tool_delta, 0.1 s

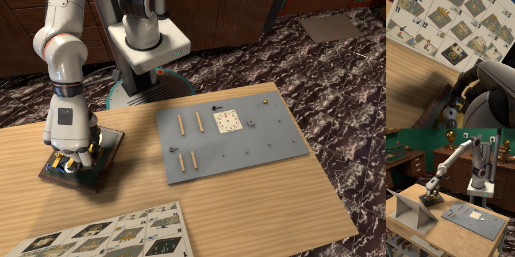R -265 597 251, 0 100 0, -4 0 -100, 7, tips 19 45 155, 30 84 156, 9 63 102, -14 59 90, -31 58 82. Base. Camera 661, 4 87 49, 100 -5 0

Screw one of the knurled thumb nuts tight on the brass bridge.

R500500500500500500493t508505498i497497498m500500500r500499500l501500500 B500500500
